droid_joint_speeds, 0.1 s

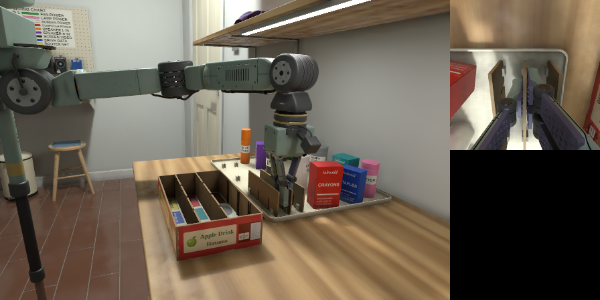R joints -2 95 90 67 85 93 20, 766 -335 837, 0 1 -100, -100 -8 0, 2. Torso joints 613. Base. Camera 495 -831 1082, 26 93 -26, 96 -27 2

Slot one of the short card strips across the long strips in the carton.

[0.00, 0.08, -0.05, -0.02, -0.06, 0.08, 0.01, 1.00, 0.001, 0.000, 0.000, 0.00]
